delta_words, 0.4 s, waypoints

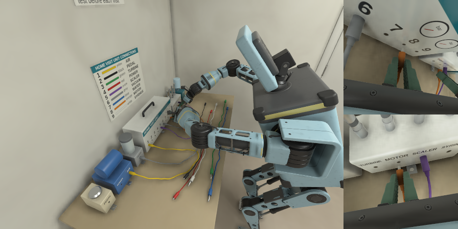R 15 680 1145, -60 77 24, 37 -1 93, 12. L -48 682 969, -43 63 65, 32 -56 76, 12. Base. Camera 729, -5 56 83, 100 9 0

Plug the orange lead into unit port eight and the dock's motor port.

R left 15 away 6 tipaway 0 close 12 L left 15 away 6 ccw 1 close 12 B500500500
